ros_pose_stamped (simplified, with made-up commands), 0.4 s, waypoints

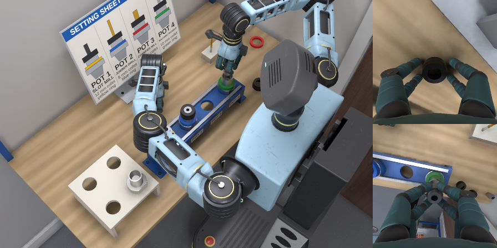R 342 -192 219, 0 -1 -100, 13 -99 1, 6, tips 19 -12 130, 19 11 130, -19 12 130, -19 -12 131. L 535 -33 18, 0 -1 -100, 57 -82 0, 51, tips 19 34 131, 19 -34 131, -19 -33 131, -19 34 131. Base. Camera -91 585 1301, 32 -41 -86, -78 -62 0
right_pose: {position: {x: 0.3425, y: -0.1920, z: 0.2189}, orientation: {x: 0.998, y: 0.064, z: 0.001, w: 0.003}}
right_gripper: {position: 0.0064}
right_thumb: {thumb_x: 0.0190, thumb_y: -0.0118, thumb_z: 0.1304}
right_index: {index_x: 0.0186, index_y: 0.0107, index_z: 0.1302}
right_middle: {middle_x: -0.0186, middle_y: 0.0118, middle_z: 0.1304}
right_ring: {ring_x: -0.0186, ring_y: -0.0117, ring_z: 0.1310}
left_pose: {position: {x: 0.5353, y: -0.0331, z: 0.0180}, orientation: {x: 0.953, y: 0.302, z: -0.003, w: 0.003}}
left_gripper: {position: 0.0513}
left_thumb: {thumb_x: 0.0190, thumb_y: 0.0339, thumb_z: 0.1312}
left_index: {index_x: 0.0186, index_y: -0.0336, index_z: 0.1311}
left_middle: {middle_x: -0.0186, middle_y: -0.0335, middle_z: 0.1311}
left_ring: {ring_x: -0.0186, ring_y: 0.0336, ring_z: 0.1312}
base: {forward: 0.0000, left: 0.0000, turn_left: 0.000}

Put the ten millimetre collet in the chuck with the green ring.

right_pose: {position: {x: 0.3409, y: -0.1924, z: 0.2077}, orientation: {x: 0.998, y: 0.064, z: -0.002, w: -0.001}}
right_gripper: {position: 0.0000}
right_thumb: {thumb_x: 0.0187, thumb_y: -0.0101, thumb_z: 0.1298}
right_index: {index_x: 0.0186, index_y: 0.0062, index_z: 0.1285}
right_middle: {middle_x: -0.0186, middle_y: 0.0066, middle_z: 0.1286}
right_ring: {ring_x: -0.0186, ring_y: -0.0060, ring_z: 0.1288}
left_pose: {position: {x: 0.5352, y: -0.0331, z: 0.0181}, orientation: {x: 0.953, y: 0.301, z: -0.003, w: 0.003}}
left_gripper: {position: 0.0516}
left_thumb: {thumb_x: 0.0190, thumb_y: 0.0347, thumb_z: 0.1315}
left_index: {index_x: 0.0186, index_y: -0.0339, index_z: 0.1311}
left_middle: {middle_x: -0.0186, middle_y: -0.0334, middle_z: 0.1312}
base: {forward: 0.0001, left: -0.0001, turn_left: 0.000}
